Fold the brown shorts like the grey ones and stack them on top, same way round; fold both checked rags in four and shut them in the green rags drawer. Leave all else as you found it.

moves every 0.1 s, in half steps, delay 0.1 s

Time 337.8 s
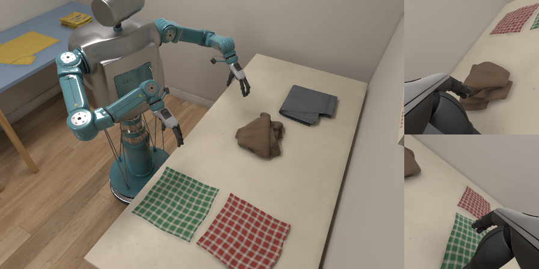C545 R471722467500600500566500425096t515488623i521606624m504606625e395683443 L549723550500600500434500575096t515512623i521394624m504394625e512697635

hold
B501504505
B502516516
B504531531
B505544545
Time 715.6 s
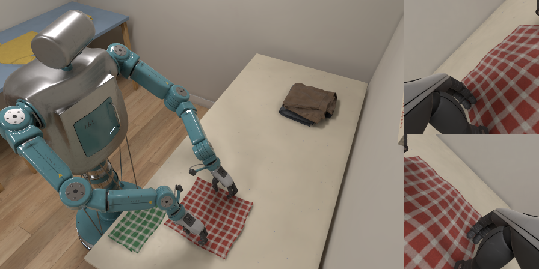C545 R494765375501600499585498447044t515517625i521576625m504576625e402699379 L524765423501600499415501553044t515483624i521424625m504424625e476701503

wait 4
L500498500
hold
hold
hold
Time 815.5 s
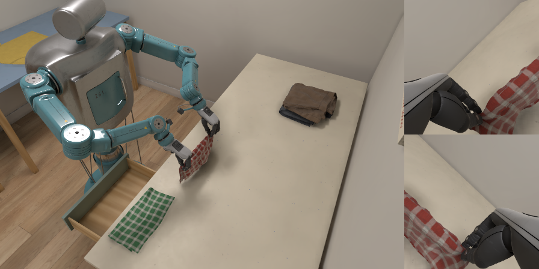C545 R483736440507600496584492447000t514537625i522549625m502548625e398675414 L512736486507600496415508553000t514462625i521449625m502453625e485691576

R460478525498500499500 L460478525
R457486526 L457486526500500500500
R456492528 L456492528
R453498529e490498493 L455498530
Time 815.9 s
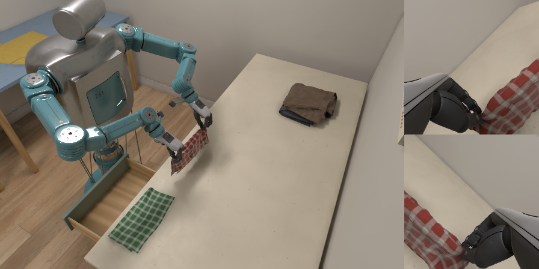C545 R474732445508600495584491447000t514537625i522549625m502548625e395675411 L503732492508600495415509552000t514462625i521449625m502453625e485690581

R453500531e490498493 L453500531
R453500531e492500494 L451500530
R451502530e494504495 L451500530
R451502530e495504497 L453502531
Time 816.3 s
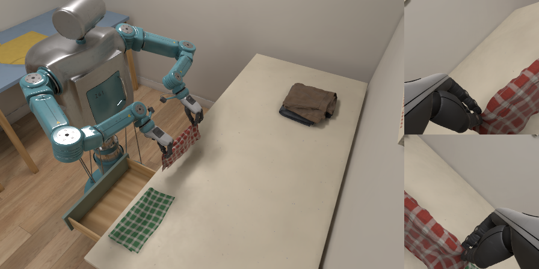C545 R464732452508600495584491447000t514537625i522549625m502548625e393675410 L493732498508600495415509552000t514462625i521449625m502453625e484691586

R453500531 L453502529
R453500531 L453500531
R453502529 L453502529
R463502523 L463500523
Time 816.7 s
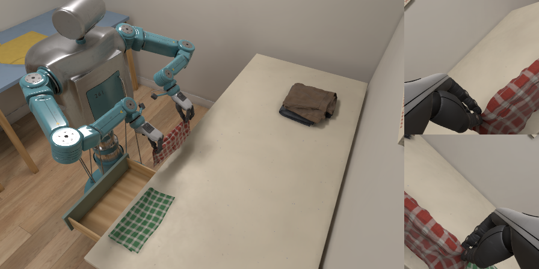C545 R453732458508600495584491447000t514537625i522549625m502548625e392677410 L483732505508600495415509552000t514462625i521449625m502453625e482692590

R473500516 L473500516
R485500509 L484500510
R496500505
hold
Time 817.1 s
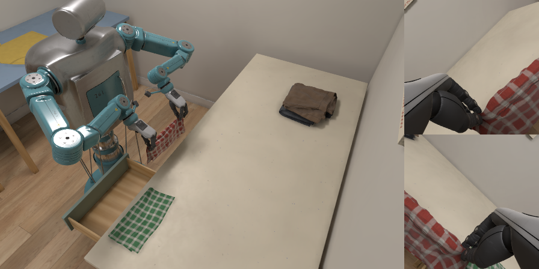C545 R448732461508600495584491447000t514537625i522549625m502548625e392678410 L478732508507600495415509552000t514462625i521449625m502453625e482693591

hold
hold
hold
hold
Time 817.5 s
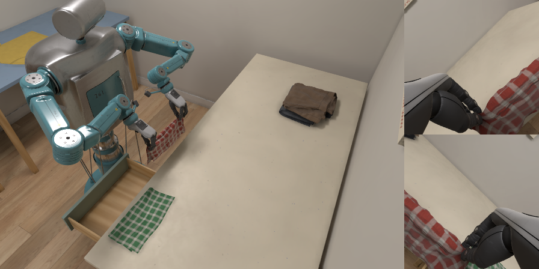C545 R449732461507600495584491447000t514537625i522549625m502548625e393678411 L478732508507600495415509552000t514462625i521449625m502453625e482693591

hold
hold
hold
hold
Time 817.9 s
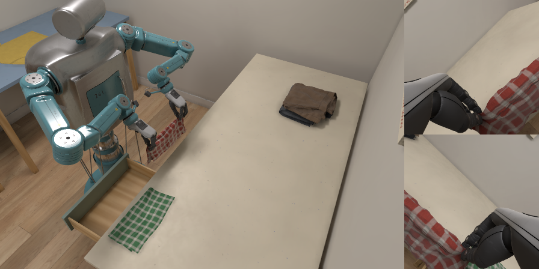C545 R449732461507600495584491447000t514537625i522549625m502548625e393678411 L478732508507600495415509552000t514462625i521449625m502453625e482693591

hold
hold
hold
hold
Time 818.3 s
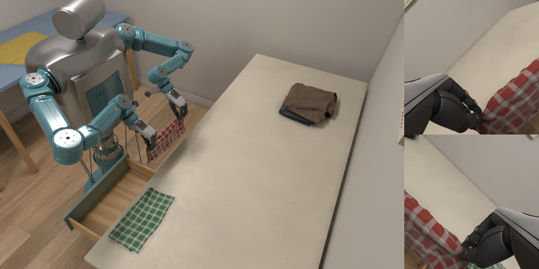C545 R449732461507600495584491447000t514537625i522549625m502548625e393678411 L478732508507600495415509552000t514462625i521449625m502453625e482693591

hold
R494506504 L494506504
R488512508 L488512508e500500504
R482518511e503508503 L482518511
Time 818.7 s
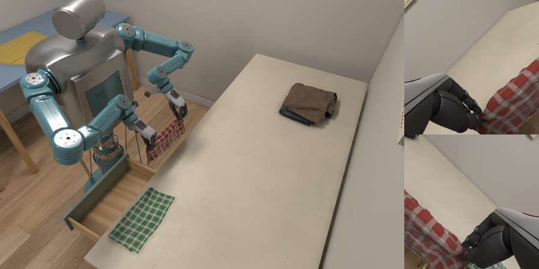C545 R448733462507600495584491447000t513537625i522549625m502548625e393678411 L477733508507600495415509552000t514462625i521449625m502453625e482694591

R478522514e503510503 L478522514
R479528512 L481528513
R485532509 L486532511
R491536505498500499500 L490536507499500497500
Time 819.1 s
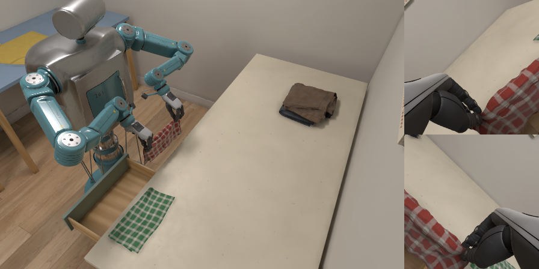C545 R443739464507600495584491447000t514537625i522549625m502548625e393682412 L473739511507600495415509552000t514462625i521449625m502453625e480696593

R497538503 L497538503
R501534498499500497500 L503536499
R507528494 L509528495499502497500
R517520488497500497500 L516520490497502497500
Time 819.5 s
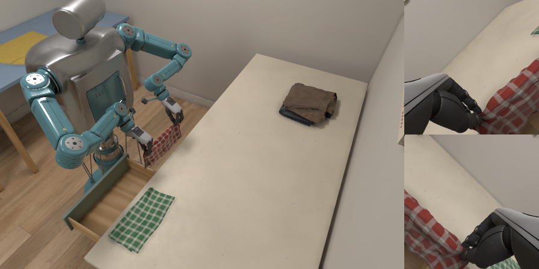C545 R444746464509599494584489447000t514537625i522549625m502548625e392686413 L473746511509599495416511553000t514462625i521449625m502453625e478699594

R525512485496498494500e503496499 L523510484497500497500
R529504480496500494500 L531504481496500494500
R532502479498500495500 L533502480496500494500
R533502480496500494500 L533502480496500494500
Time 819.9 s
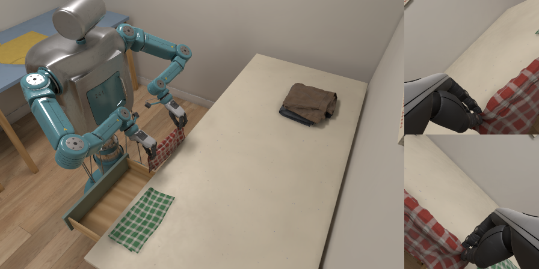C545 R450748460513599492584485447000t514537625i522549625m502548625e392686413 L479748507513599492416515552000t514462625i521449625m502453625e478700593

R532504479496500494500 L532504479496500494500e506494492
R532506479496500494500 L533506480494500493500
R532508479495500491500 L533508482494500493500
R531510481495500491500e505500503 L531510481494500493500
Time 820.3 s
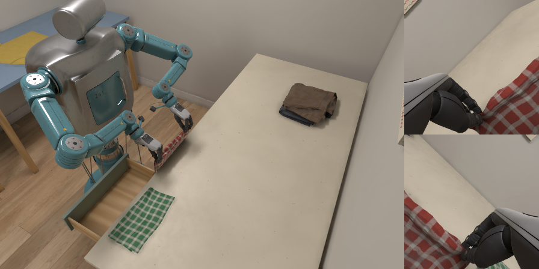C545 R456748456517598489583480448000t514537625i522549625m502548625e392686413 L485749503517598489417520552000t514462625i521449625m502453625e479699591

R532510479494500493500 L531510481495500491500
R532510479494500493500 L531512481495500491500
R529512480495500491500 L531512481495500491500
R529514480495500491500 L531512481495500491500
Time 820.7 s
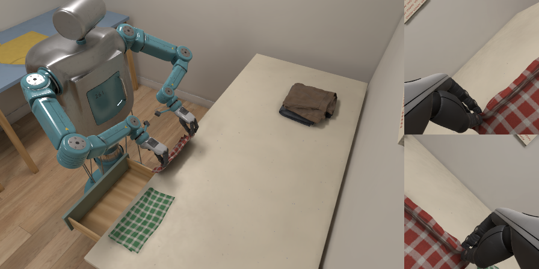C545 R463751452522596486582474449000t514537625i522549625m502548625e394686414 L492751499523596486418526551000t514462625i521449625m502453625e479701589

R529514480495500491500 L529514480495500491500
R529516480493500490500 L528518482493500490500e499506488
R528520482493498490500 L527520484493500490500
R527520484493500490500e507510510 L529520485493500490500
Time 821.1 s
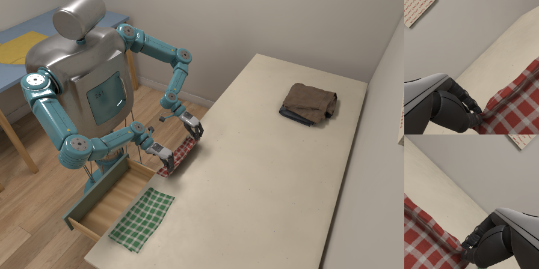C545 R469754448528594482580466450000t514537625i522549625m502548625e394689415 L499754495529594482420534550000t514462625i521449625m502453625e478702587

R526520481494500489500e508510512 L527522484493500490500
R526520481494500489500 L528520482493500490500
R526520481493500490500 L528520482493500490500
R528520482493500490500 L527520484493500490500
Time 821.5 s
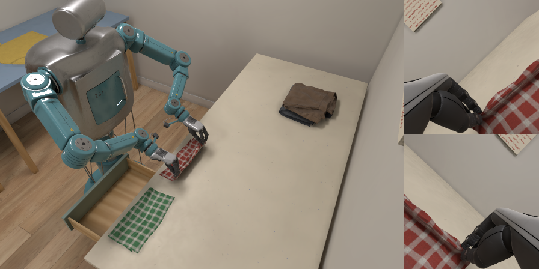C545 R476759444536590477577457452000t514537625i522549625m502548625e396692418 L506759490536591478423542548000t514462625i521449625m502453625e477706583

R528520482493500490500 L527520484493500490500
R525520483493500490500 L528520482494500489500
R525520483493500490500 L527520484494500489500
R522518486495500491500 L521516488495500491500
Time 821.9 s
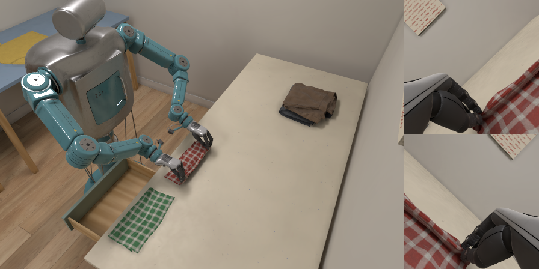C545 R482763440542586473573450454000t514537625i522549625m502548625e397696422 L512763486543586474427550546000t514462625i521449625m502453625e475709580

R516512490496500494500e508506510 L516510490495500496500
R507506494 L509506495497500497500
hold
R501500498
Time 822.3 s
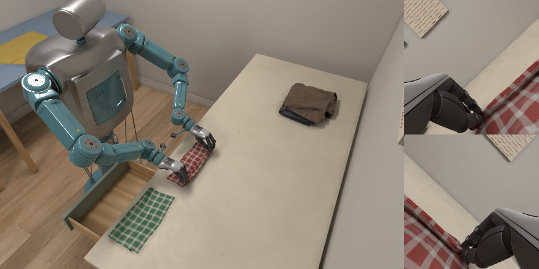C545 R485764439545585472572447455000t514537625i522549625m502548625e398697423 L514764485545585472428553545000t514462625i521449625m502453625e474710578

hold
Rt505533485
Rt504523490i498488494m502497496 Lt503478490i499511494m502504496
Rt502503498i500508501m502512501 Lt501498497i500492500m501489499
Rt502488500i500518501m501519501 Lt501513500i500484501m501480500
Rt502485500i500519500m501518500 Lt500517501i501482500m501484500
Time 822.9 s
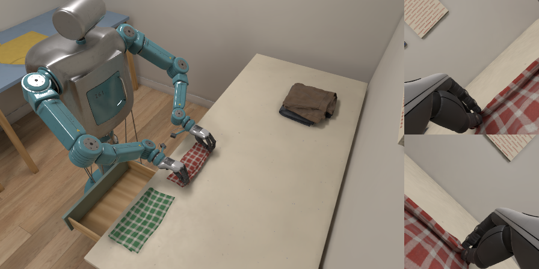C545 R485764438545585472572447455000t514538624i521553626m503555625e398697423 L514765485545585472428553545000t515460623i520445625m503447624e474711578

Rt501485501i500517500m501513500 Li501486500m501485501
Rt500493500i500507499m501506500 Lt500507500i500494499m501493500
R500500500 Lt500505500i500499500
Lt500505500
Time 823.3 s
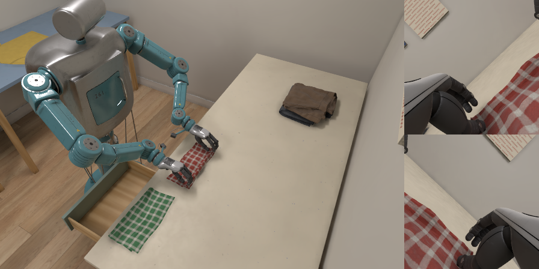C545 R485764438545585472572447455031t515525624i521571626m504570625e398697423 L514764485545585472428553545029t515473624i521430625m504430625e474710578

hold
Rt499498501 Lt500506501
Rt499497501 Lm500501500
hold
Lt500506501
hold
R500500500 L500500500
R499486502 L500488500501500503500
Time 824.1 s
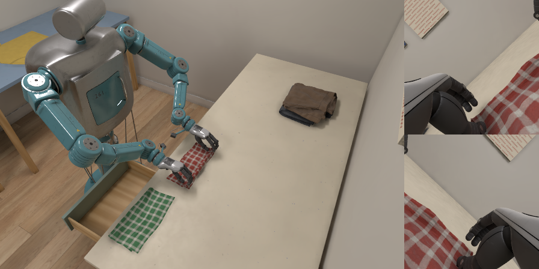C545 R485764438545585472572447455031t515524624i521570625m504570625e398697423 L514764485545585472428553545031t515476624i521430625m504430625e474710578

R497472501501500503500t500497500 L497474501t500506501e513480506
R497464501503500503500t500499500 L497464501503500503500t500502501
R497466503503500503500t500501500 L497464501503500503500t500497500
R497480501 L499478502
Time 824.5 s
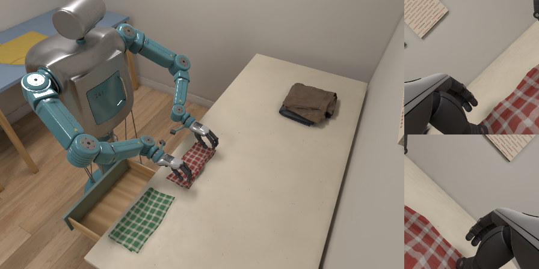C545 R484758439543586473573449454033t515522625i521570625m504570625e397693420 L513758485543586473427551546035t515480625i521430625m504430625e477706580

R500492500 Lt500496499
Rt500501500 L500500500
Lt500499500
R499500502500498500500t500498500i500502501m500502500 L498500499499502502500t500503500i500497500m500496500
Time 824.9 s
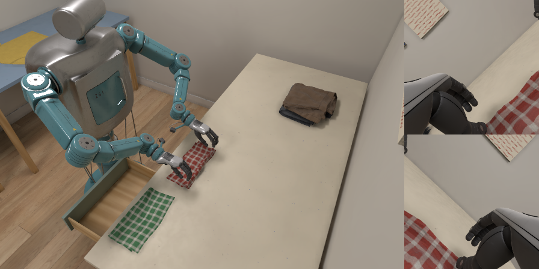C545 R484757439543586473573450454032t515523625i521570625m504570625e397693420 L513757486543586474427550546031t515476624i521430625m504430625e477706580

R498496504501492503500t500492500i500508501m500508500 L498496499503508503500t500509500i500491500m500491500
R493492506501486507500t500488500i500512500m500512500 L500492500505514503500t500513500i500487500m500487500
R487488509502478510500e488468474 L499488497508524506500t500510500i500490500
R484484515503470512500e484458468 L496484498510530507500
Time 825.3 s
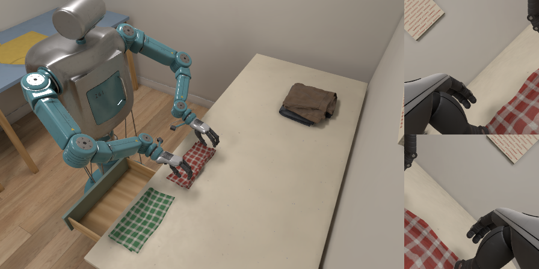C545 R483756440542588477578452460050t515515625i521579626m504579626e396691418 L513756485539588473429548553051t515486624i521420626m504420625e478704581

R484482517502466514500e480454467 L495480497512534508500
R482482516502464514500e480456471 L495482497511534510500
R484482515502466514500 L495482497511534510500
R484482515504466515500 L495482497511534510500
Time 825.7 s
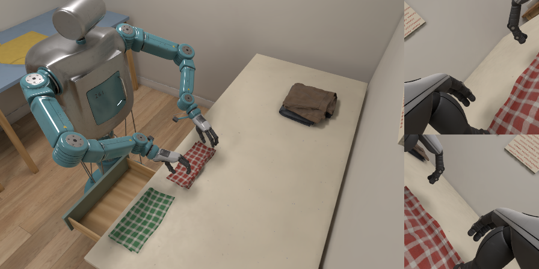C545 R479752444536593489591462483056t515511625i521583625m504583626e392680411 L511752485525593472444537574057t515489624i521417626m504417625e483693586

R484482517504466515500 L496482498512534508500
R484482517502466514500 L495482496512534508500
R484482517502466514500 L495482496511534510500
R485484517502466514500e505442498 L494482495511536510500
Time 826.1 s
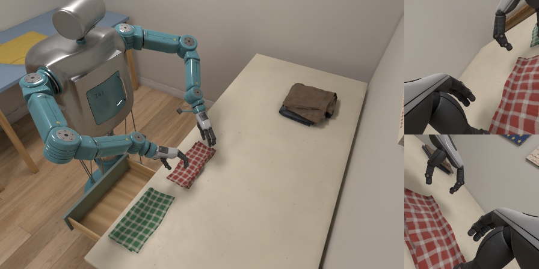C545 R475748448528596499596472506056t515511625i521583625m504583626e390670408 L509748484513596476463528589057t515489624i521417626m504417625e488679583

R490486517503466512500e515442507 L491486491512536508500
R495490520501466512500e522448515 L492490488512534508500
R499494517499470511500 L495492487509528504500
R501498516497474507500 L501492489507524499500e489436429
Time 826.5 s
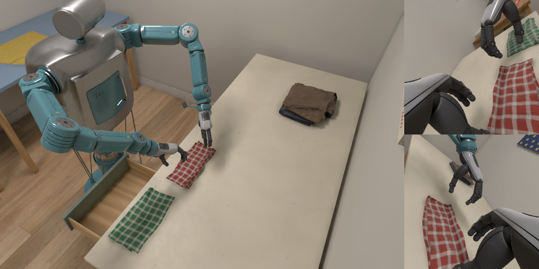C545 R473746452519598505594481529056t515511625i521583625m504583626e394659410 L507746482504598481486520597057t515489624i521417626m504417625e489658567

R505498518497474505500 L494498489507524499500e491476452
R508500521495470506500 L489502486509528500500e492490456
R508500526495468506500 L485504480509532500500e491500458
R507502528495466506500 L486504478510536498500e490506456
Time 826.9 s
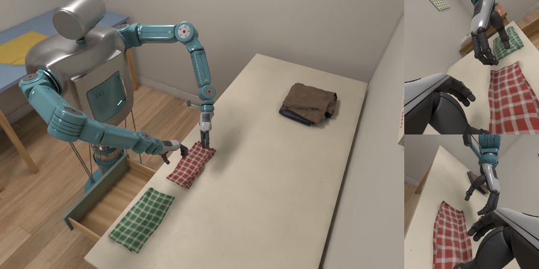C545 R474746456514599505587485547056t515511625i521583625m504583626e398655414 L506746479502599485503515599057t515489624i521417626m504417625e488654560

R510502527494464508500 L486504478510536498500e490512456
R508502526494464508500 L487504476510536498500e486514454
R510500527497464507500 L487502476509536500500e486520454
R507502528497464507500e531502538 L485502475509536500500e484526458
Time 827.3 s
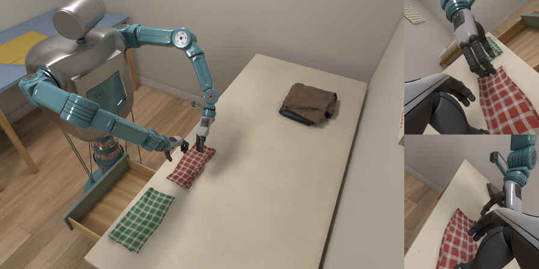C545 R475746462507600504570492571056t515511625i521583625m504583626e409650425 L503746474499600492533507594057t515489624i521417626m504417625e485657548

R508502526494466508500e528508535 L487502476509534500500e485534462
R508502521495472506500e521510527 L489502482507528499500e486530467
R506502516497480505500e516510518 L492502488505520498500e488522474
R502500510499490502500 L494500493503510499500
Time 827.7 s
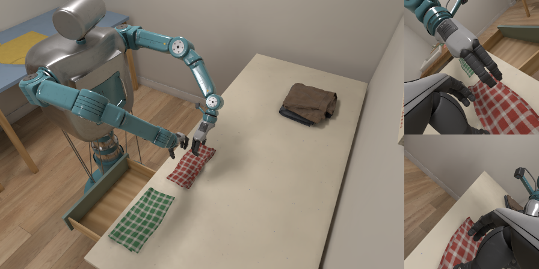C545 R476747466502600502556498583056t515511625i521583625m504583626e413652431 L500747471499600498551502586057t515489624i521417626m504417625e483663542

hold
hold
R501500498500500500500
hold
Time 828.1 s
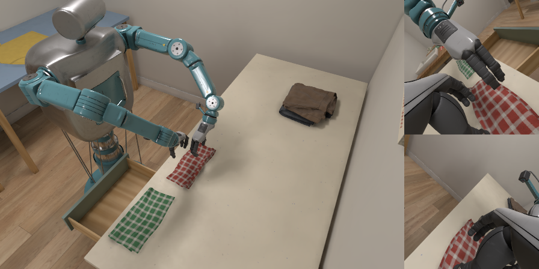C545 R477747467501600501553498585056t515511625i521583625m504583626e414652432 L500747470499600499553502585057t515489624i521417626m504417625e482664540

hold
R503508503 L500506496
R506514505 L498514490500498500500
R512522508e505530503 L496522485500496500500e496528494
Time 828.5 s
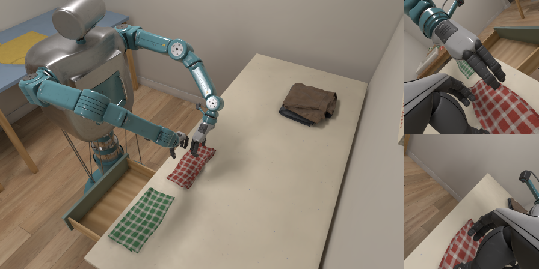C545 R477748468501600501553498585056t515511625i521583625m504583626e414654432 L500748469499600499552502585057t515489624i521417626m504417625e481665539

R516526508e505538503 L493526481500496500500e496534494
R518530508e506542505 L494530480500496500500e490538489
R517530510e507542508 L492530479500496500500e488538488
R517530510e507542510 L494530480500494500500e486538487
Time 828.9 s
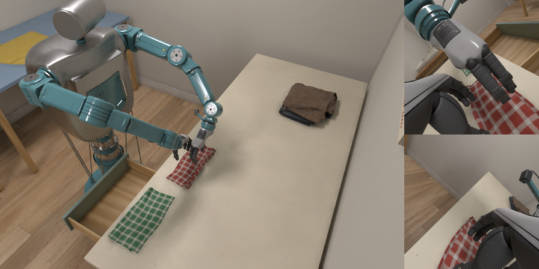C545 R480753469501600501553498585056t515511625i521583625m504583626e415660433 L499753465499600499550502586057t515489624i521417626m504417625e480671537

R515530509e506542511 L494530480500494500500e484538486
R512532508e502542510 L495530482e482540487
R508532506e500542509 L496532489498498499500e481540489
R504534502e497542505 L498536495e479542488
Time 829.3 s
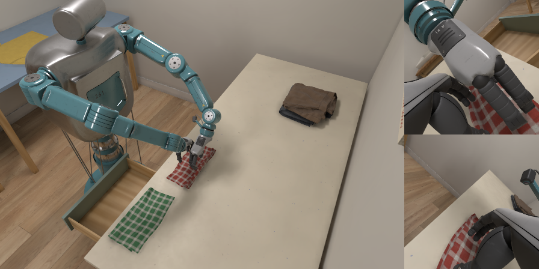C545 R483761471501600502553498585056t515511625i521583625m504583626e416672436 L497761461499600498547502588057t515489624i521417626m504417625e476682534

R502534501e496542505 L501536498e475544486
R500530500e497534503 L500530500e474538484
R501522498e497524503 L500520500e474528484
L500510500
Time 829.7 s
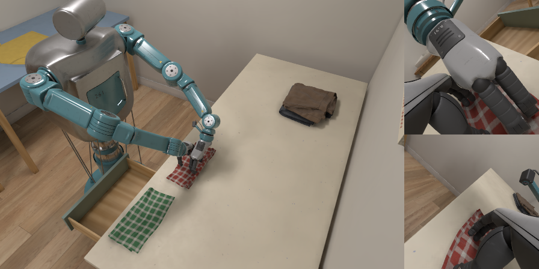C545 R484766471501600501553498585056t515511625i521583625m504583626e416678436 L497766461499600498547502588057t515489624i521417626m504417625e472688531

R500504500
L500504500
Rt501499500
Rt501504500i500497500m500497500 Lt500496500i500503500m500502500
Rt500506500i500495500m500495500 Lt500493500i500505500m500505500
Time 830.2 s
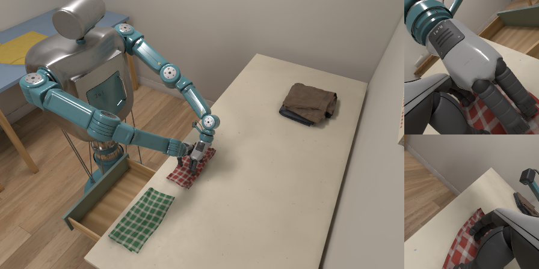C545 R484767471501600501553498585056t515511625i521583625m504583626e416679437 L497767461499600498547502588057t515489624i521417626m504417625e470690530

Rt500505500i500495500m500495500 L500504500t500494500
R499504502t500505500i500495500m500495500 Li500505500m500505500
Ri500495500m500494500 Lt500495500i500505500m500505500
Rt501505500i500495500m500494500 Li500505500m500505500
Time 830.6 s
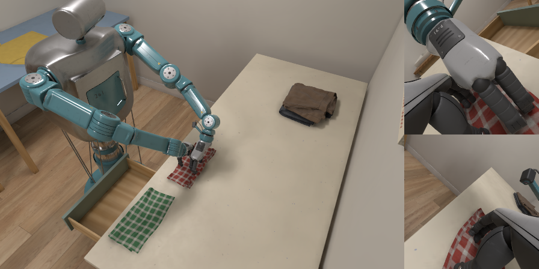C545 R484767471501600501553499585048t514514625i521577625m504577626e416679437 L498767461500600498547501588049t515486624i521423626m504422625e469691530

Ri500495500m500494500 Li500506500m500505500
Rt501505500i500495500m500494500 Lt500495500i500506500m500504500
Rt500505500i500495500m500494500 Li500506500m500504500
Rt500506500i500495500m500494500 Lt500495500i500506500m500504500
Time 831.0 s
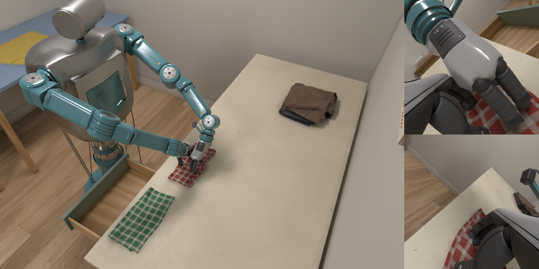C545 R484767471501600501553499585038t515516625i521570625m504569626e416679437 L498767461500600498547501588040t515484624i521429626m504428625e469690530

Rt500506500i500495500m500494500 Lt500495500i500506500m500504500
Rt501506500i500495500m500494500 Lt500494500i500506500m500504500
Rt501507500i500495500m500494500 Lt500494500i500506500m500504500
Rt501507500i500495500m500494500 Lt500494500i500507500m500504501
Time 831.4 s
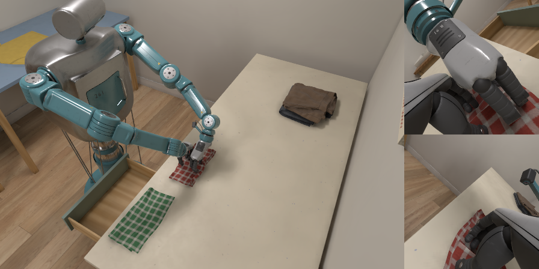C545 R484767471501600501553499585028t515520625i521565625m504562626e416679437 L498767461500600498547502588031t515480625i521436626m505433625e469690529

Rt500508500i500495500m500494500 Lt500494499i500507499m500504500
Rt500508500i500495500m500494500 Lt500493500i500507500m500505500
Rt500508499i500494500m500494499 Lt500494500i500507500m500506500
Rt500508499i500494500m500494499 Lt500495500i500506500
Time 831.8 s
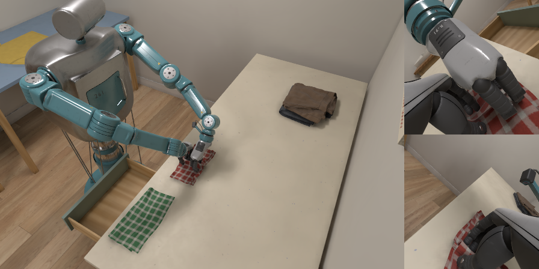C545 R484767471501600501553499585014t515527625i521559626m504555626e416679437 L497767461500600498547502588019t515474625i521443626m505438625e469690530

Rt500508500i500494500m500494500 Lt500494500i500508499m500505500
Rt500506500i500494500m500495500 Lt500493499i500507498m500506499
Rt500502500i500493499 Lt500493500
Rt501503499m500498499 Lt500493500i500504499m500505500
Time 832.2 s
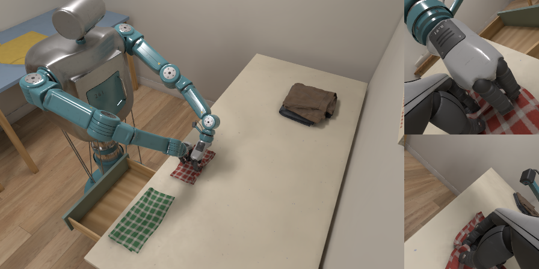C545 R484767471501600501553498585004t515533625i521553626m504549626e416679437 L497767461499600498547502588007t515470625i521451625m505445625e469691530

Rt502516495i499491496m500495497 Lt500498499m500504500
Rt503528490i498485493m501491495 Lt500499499m500505500
Rt504535484i497480489m501488493 Lm500505500
Rt504534485i498481490 Lt500492498i499504498m500501499
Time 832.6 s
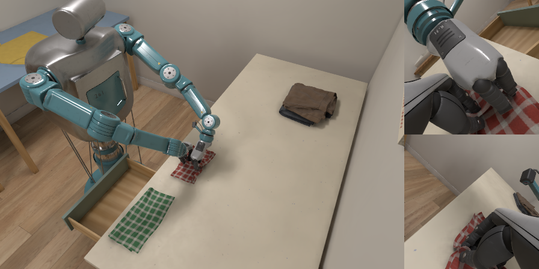C545 R484767471501600501553498585000t515534625i521549625m505549626e416679437 L497767461499600498547502588004t515470625i522452625m505450625e469690530

Lt502480494i498511495m500503497
Lt503469488i497518491m500507495
Lt504467486i497521489m500509495
hold
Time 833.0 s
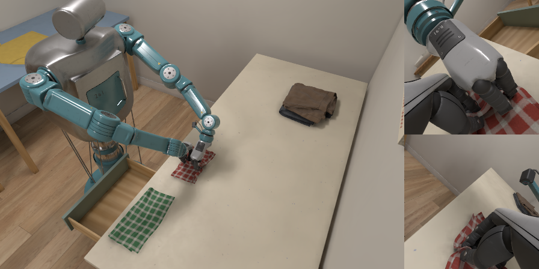C545 R484767471501600501553498585000t514536625i521549625m504549626e416679437 L497767461499600498547502588001t515467624i521452625m504450624e469690530

Ri498480490
Lt504468486
Rt505533485
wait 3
R497498501e496502494 L501500503
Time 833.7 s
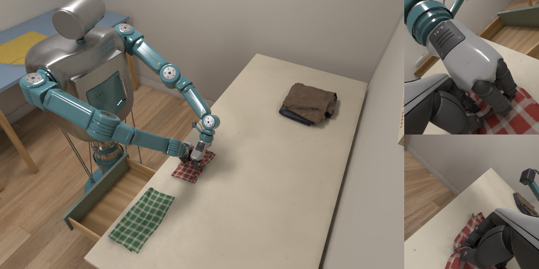C545 R484767471502600501553498585000t514536625i521549625m504548626e416679437 L497767461499600498547502588000t514466624i521451625m502451624e469690530

R497492501e494498489 L501494503
R497482501e493490486 L501484503
R497474501e494484484 L501472503t504468486
R497470501m501487493e492482483 L501468503i497522489
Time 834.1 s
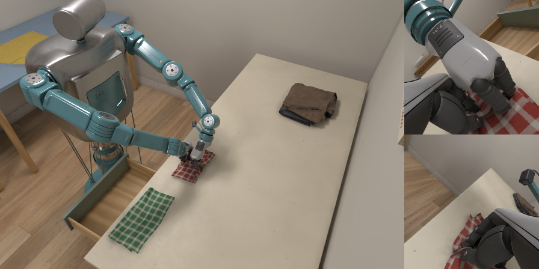C545 R484764471501600501553498585000t514536624i521549625m504549626e415678434 L497765461499600498547502588000t514466624i521451625m502450625e474685534

R497470503e492484483 L501470503
R497470501e493484486 L502470501t504468486m503509495
R497472501e495482487 L501470503t504466486m503510495
R497478501 L501476503
